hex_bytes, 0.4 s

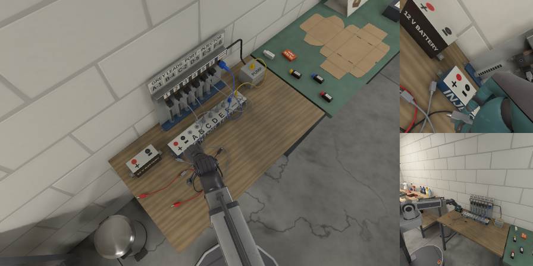R -35 1018 350, 22 97 12, -66 6 75, 0, tips 16 39 121, 16 62 122, 7 32 70, -8 29 64, -17 31 56. Base. Camera 1949, -2 90 43, 100 2 0

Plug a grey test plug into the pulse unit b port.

6F6C8089371426C7BAFFF800800800800800800800800800800800800800800800800800800
